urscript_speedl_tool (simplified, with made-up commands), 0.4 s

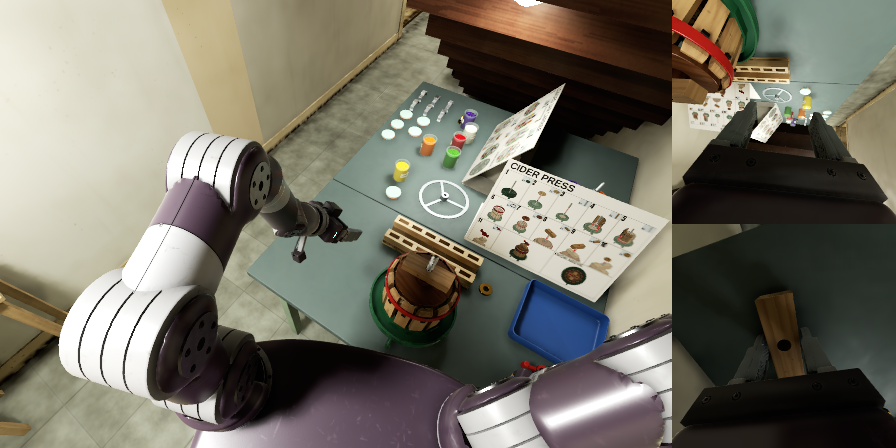R 458 935 104, -1 100 -1, -78 0 63, 46. L 21 669 458, 51 74 43, -66 1 75, 74. Base. Camera 963, 0 82 57, 100 0 0

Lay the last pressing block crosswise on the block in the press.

right: speedl(in_tool([-0.001, 0.002, -0.008, 0.01, 0.00, 0.00]), a=5)
right: rq_move(175)
left: speedl(in_tool([0.000, 0.000, 0.000, 0.00, 0.00, 0.00]), a=5)
left: rq_move(53)
set_base([0.000, 0.000, 0.000])
